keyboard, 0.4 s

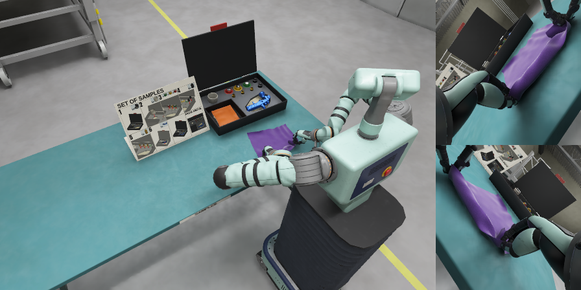R 402 1153 1039, -17 97 16, -70 -24 68, 0, tips 13 37 102, 19 47 104, 4 46 103. L 233 1154 938, -13 97 20, 29 23 -93, 0, tips 13 -34 105, 18 -41 105, 5 -41 105. Base. Camera 1180, 0 75 66, 100 0 0

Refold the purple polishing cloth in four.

R> d8 f5 s4 k2 l2 thumb 0 -3 3 index -1 2 2 L> d1 f7 s6 k3 l3 thumb -1 6 4 index 0 -4 2 middle -1 -3 1
